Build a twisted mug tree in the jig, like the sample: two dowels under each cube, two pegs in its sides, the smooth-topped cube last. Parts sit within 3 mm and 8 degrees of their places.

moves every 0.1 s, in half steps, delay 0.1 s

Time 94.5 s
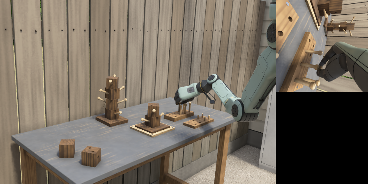C514 R569623680478564574404499472002t520541648i522570650m508552587r487548576e625597566

R498458499498498499500t500509498i501491497m500500496r500500497
R485446493488500497500t501508498i501492498m500500496r500501497
R470444484478502498500t501507498i501493498m500500496r500501497
R457456478468504499500m500500496r500501497
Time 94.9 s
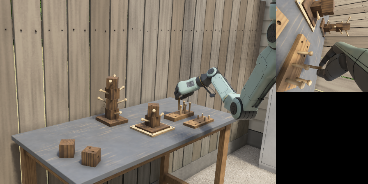C514 R567614679479569570404499472002t519540649i521570651m508553581r487549571e624596569

R450472474463504498500r500501498
R448482475463504498500t501506498i501493498m500501498r500502499
R448486475462502500500
R449486476461502499500i501494498m500501500
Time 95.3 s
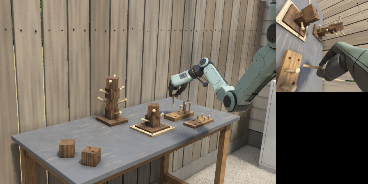C514 R556609672481585549403492476003t519540649i521570650m508553577r487551569e618590577

R451486477462504497500
R449488476463504498500m500500501r500499501
R450488474463504498500
R449488473462502500500
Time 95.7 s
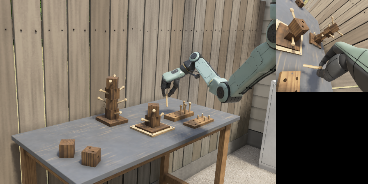C514 R545606666484596523402488482003t519540648i521570650m508554578r487551569e611581584

R450490474462502500500
R449492476463504498500
R450492474463504498500
R452496463465504499500
